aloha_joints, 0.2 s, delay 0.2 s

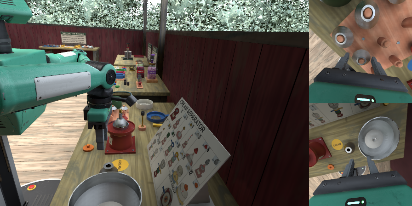R joints 127 62 -117 124 -74 86 -118, 456 -293 211, 0 -1 -100, -7 -100 1, 41. L joints 97 77 -117 140 75 -76 105, 351 323 28, 0 0 -100, 66 -75 0, 70. Torso joints 499. Base. Camera 532 -791 537, 15 92 -37, 99 -13 6
[1.694, 1.349, -2.042, 2.445, 1.312, -1.329, 1.839, 0.64, 2.209, 1.079, -2.043, 2.171, -1.286, 1.502, -2.060, 0.37, 0.499, 0.000, 0.000, 0.000]

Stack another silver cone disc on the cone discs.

[1.691, 1.343, -2.042, 2.444, 1.311, -1.328, 1.845, 0.64, 2.209, 1.079, -2.043, 2.171, -1.286, 1.502, -2.060, 0.37, 0.499, 0.000, 0.000, 0.000]
